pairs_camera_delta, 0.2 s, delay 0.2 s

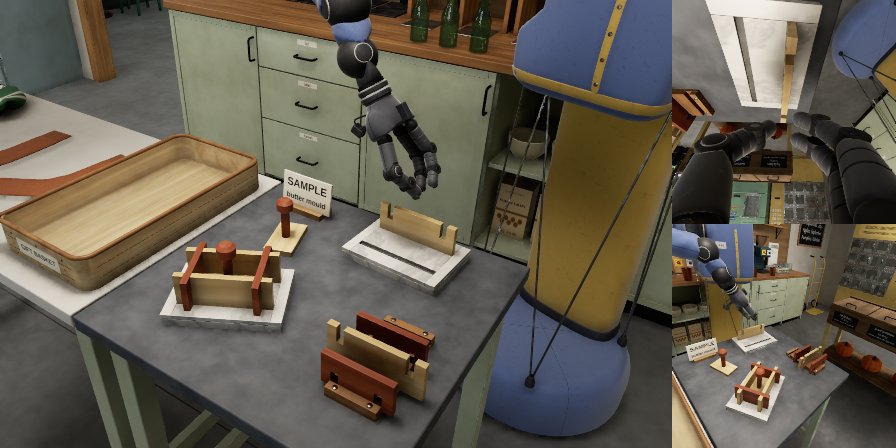R 160 -78 1126, 45 87 17, 59 -44 68, 20, tips 0 -22 177, 15 21 178, -15 20 178. Camera 1493, 1 -84 -54

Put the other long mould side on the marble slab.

position x=-15 y=-24 z=-81 rotation rx=+1.7 ry=-1.4 rz=+1.6 grip=-1 thumb thumb_x=+0 thumb_y=+0 thumb_z=+0 index index_x=+0 index_y=-1 index_z=+0 middle middle_x=+0 middle_y=-1 middle_z=+0
